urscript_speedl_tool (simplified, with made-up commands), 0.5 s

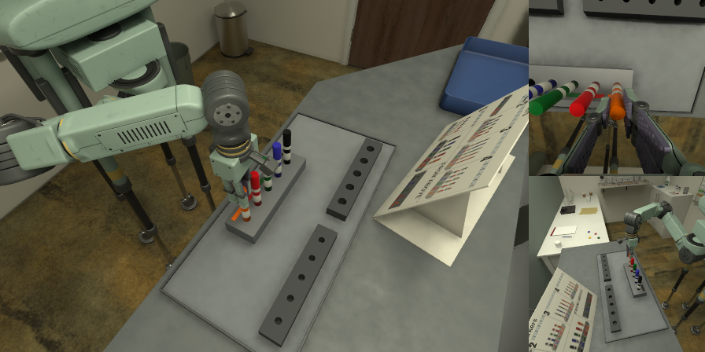R -77 560 401, 0 100 0, -48 0 -88, 19. Base. Camera 707, -4 78 62, 100 5 0

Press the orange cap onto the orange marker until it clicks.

speedl(in_tool([0.000, 0.000, 0.013, 0.00, 0.00, 0.00]), a=5)
rq_move(237)
set_base([0.000, 0.000, 0.000])
